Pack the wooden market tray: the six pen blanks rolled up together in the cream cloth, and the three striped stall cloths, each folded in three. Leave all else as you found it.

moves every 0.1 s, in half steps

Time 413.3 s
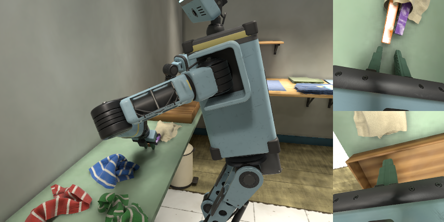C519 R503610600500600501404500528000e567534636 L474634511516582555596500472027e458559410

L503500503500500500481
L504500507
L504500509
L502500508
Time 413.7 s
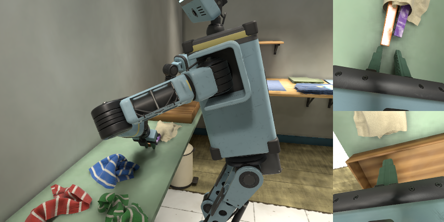C519 R503610600500600501404500528000e567534636 L475634512516582555596500472027e458560411

hold
L500500502
hold
hold
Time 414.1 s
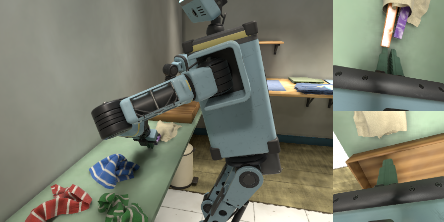C519 R503610600500600501404500528000e567534636 L475634513516582555596500472006e458560412

hold
hold
L500500502
L502500508
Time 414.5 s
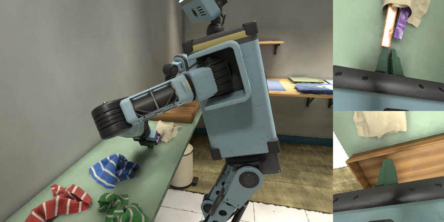C519 R503610600500600501404500528000e567534636 L475634513516582555596500472006e458560412

L502500510
L502500512
L504500511
L504500509
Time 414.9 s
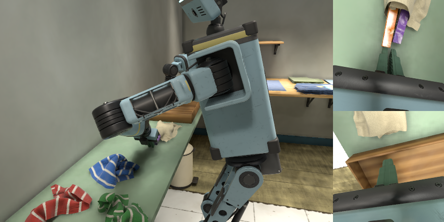C519 R503610600500600501404500528000e567534636 L476634516516582555596500472006e457561414

L502500510
L502500512
L504500511
L502500510
